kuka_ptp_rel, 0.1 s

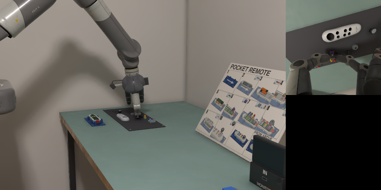R joints -6 44 7 94 -15 38 -65, 682 134 33, 16 7 -99, 33 94 11, 17, tips 0 -22 158, 30 124 158, 0 19 160, -30 123 158. Torso joints 713. Camera 79 -1279 404, 40 90 -19, 91 -41 -1

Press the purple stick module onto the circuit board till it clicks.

GRIP(17.3)
